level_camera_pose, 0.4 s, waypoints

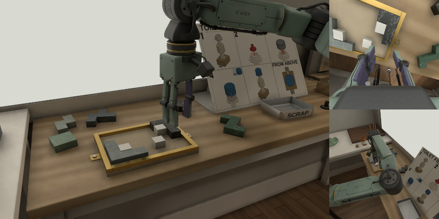R 34 259 552, -1 100 1, 75 0 66, 45. Base. Camera 344, 0 41 91, 100 0 0
R509565388499600501575500566045 B500500500

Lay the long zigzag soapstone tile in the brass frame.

R549566399500600500552500586045
